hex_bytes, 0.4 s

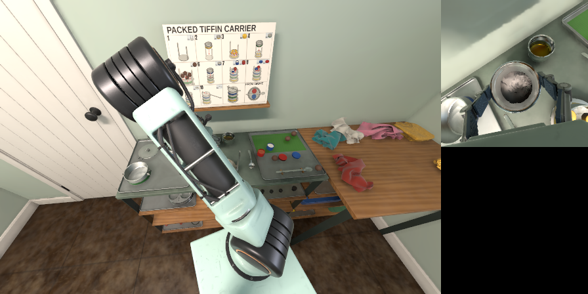R -71 604 592, 13 85 51, 97 -1 -24, 111. Base. Head -20 48. Camera 688, 0 74 67, 100 0 0

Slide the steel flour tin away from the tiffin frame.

86D6E68CC800800800408800800800800800
